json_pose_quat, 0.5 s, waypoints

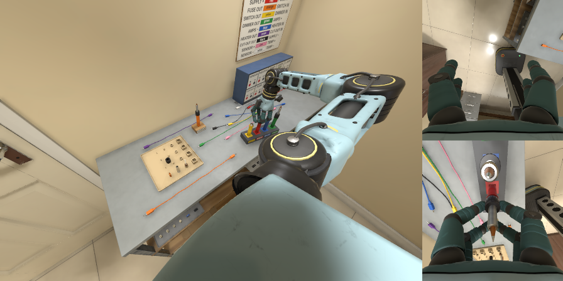R 251 -646 133, 4 9 -100, -87 49 1, 16, tips 18 -16 130, 19 16 131, -19 5 126, -19 -5 126. L 391 268 328, 0 0 -100, 0 -100 0, 112, tips 19 66 131, 19 -66 131, -19 -66 131, -19 66 131. Base. Head -52 50. Camera 100 -62 619, 40 -51 -76, -78 -62 0
{"right": {"position": [0.251, -0.646, 0.133], "rotation": [0.041, -0.503, 0.863, 0.027], "gripper": 0.016, "thumb": [0.018, -0.016, 0.130], "index": [0.019, 0.016, 0.131], "middle": [-0.019, 0.005, 0.126], "ring": [-0.019, -0.005, 0.126]}, "left": {"position": [0.391, 0.268, 0.328], "rotation": [0.000, -1.000, 0.000, 0.001], "gripper": 0.112, "thumb": [0.019, 0.066, 0.131], "index": [0.019, -0.066, 0.131], "middle": [-0.019, -0.066, 0.131], "ring": [-0.019, 0.066, 0.131]}, "base": [0.000, 0.000, 0.000], "head": [-0.901, 0.864]}

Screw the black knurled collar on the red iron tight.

{"right": {"position": [0.260, -0.662, 0.133], "rotation": [0.049, -0.017, 0.999, 0.002], "gripper": 0.001, "thumb": [0.019, 0.003, 0.121], "index": [0.019, -0.013, 0.115], "middle": [-0.019, -0.012, 0.116], "ring": [-0.019, 0.013, 0.116]}, "head": [-0.899, 0.865]}
